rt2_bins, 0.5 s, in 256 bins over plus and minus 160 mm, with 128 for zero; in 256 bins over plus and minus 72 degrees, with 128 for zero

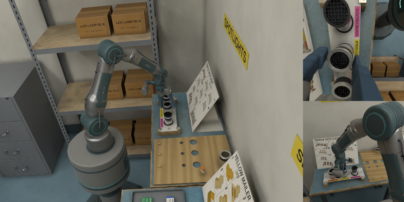R 428 244 91, 0 0 -100, -94 35 0, 66. Base. Camera 389 -1159 1183, -2 80 -60, 99 -5 -10

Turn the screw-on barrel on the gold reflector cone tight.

0 134 104 128 129 128 233 67 128 128 128
